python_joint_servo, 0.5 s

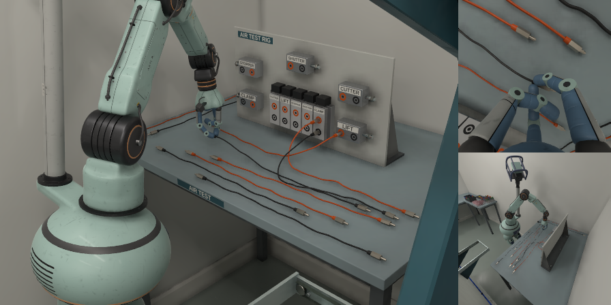R joints -26 26 103 -16 46 -55, 425 183 51, 1 -14 -99, -4 99 -14, 14, tips 0 27 99, 10 1 143, -8 2 143. Torso joints 249. Base. Camera -644 -1115 778, 59 68 -43, 74 -67 -4
arm.servo_j([-0.458, 0.457, 1.804, -0.272, 0.809, -0.962])
arm.gripper.move(0.014)
arm.move_thumb(0.000, 0.027, 0.099)
arm.move_index(0.010, 0.001, 0.143)
arm.move_middle(-0.008, 0.002, 0.143)
torso.move(0.249)
base.move(0.000, 0.000, 0.000)

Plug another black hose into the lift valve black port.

arm.servo_j([-0.459, 0.444, 1.798, -0.266, 0.831, -0.961])
arm.gripper.move(0.000)
arm.move_thumb(0.000, 0.028, 0.100)
arm.move_index(0.002, 0.001, 0.140)
arm.move_middle(0.004, 0.000, 0.136)
